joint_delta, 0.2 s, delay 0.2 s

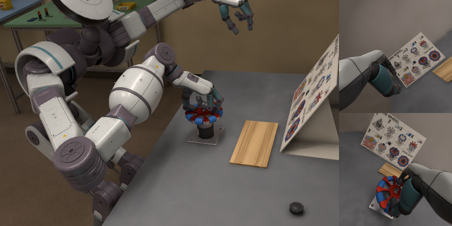R joints 113 37 -69 133 54 -95 76, 612 10 106, 1 8 -100, 98 19 2, 32, tips 24 22 136, 24 95 138, 9 55 84. L joints 150 79 -84 133 66 -79 55, 640 329 302, 32 6 -94, -95 0 -32, 22, tips 21 -29 153, 22 -87 155, 9 -55 92. Torso joints 286. Camera 1196 -1034 815, -49 71 -50, 85 50 -13

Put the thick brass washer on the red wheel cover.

R508506512495516499489497t499503497i501497497m500500509 L500500500500500500500501t500500500i500501499m500500500
